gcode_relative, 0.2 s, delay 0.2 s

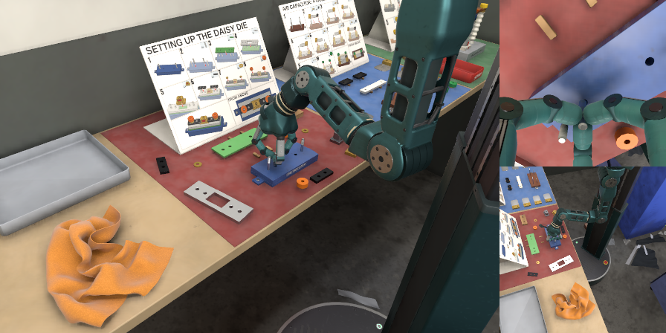R 313 -184 42, 0 0 -100, -99 17 0, 3, tips 0 -10 136, 9 5 136, -9 5 136. Base. Camera 198 678 656, 17 -79 -59, -97 -23 3

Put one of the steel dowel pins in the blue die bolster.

G91 G1 X0.6 Y-0.2 Z0.1 A0.0 B0.0 C0.0 S0.0
